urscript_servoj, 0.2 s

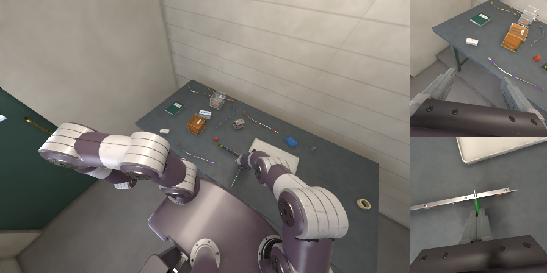R joints -37 46 71 40 110 -14 106, 445 42 32, 38 0 -93, -2 -100 -1, 4. L joints 120 20 52 112 95 51 -7, 93 481 216, 66 40 -64, 51 -86 -2, 94. Torso joints 920. Base. Camera -2 44 907, 45 32 -83, 58 -81 0
servoj([-0.6529, 0.7967, 1.2468, 0.6944, 1.9252, -0.2480, 1.8425]) # right
rq_move(243) # right
servoj([2.0867, 0.3510, 0.9053, 1.9586, 1.6627, 0.8854, -0.1183]) # left
rq_move(0) # left
set_torso([0.920])
set_base([0.000, 0.000, 0.0000])

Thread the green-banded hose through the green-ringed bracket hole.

servoj([-0.6437, 0.8122, 1.2218, 0.7008, 1.9305, -0.2455, 1.8284]) # right
rq_move(255) # right
set_base([0.000, 0.000, 0.0003])
